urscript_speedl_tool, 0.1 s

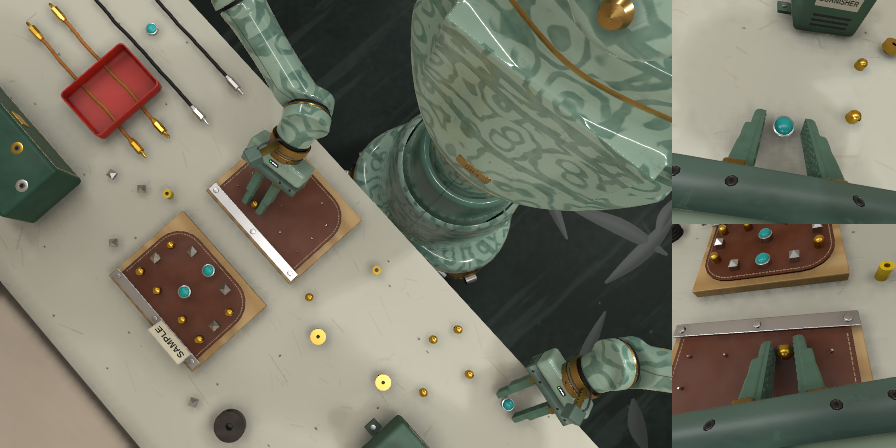R -148 1091 152, -48 64 -60, -78 0 62, 21. L 301 1109 -201, -65 64 -41, -53 0 85, 38. Base. Camera 1125, -1 99 10, 100 1 0

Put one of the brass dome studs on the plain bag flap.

speedl(in_tool([0.047, -0.001, -0.039, 0.00, 0.00, 0.00]), a=5) # right
rq_move(189) # right
speedl(in_tool([0.000, 0.000, 0.000, 0.00, 0.00, 0.00]), a=5) # left
rq_move(167) # left
set_base([0.000, 0.000, 0.00])
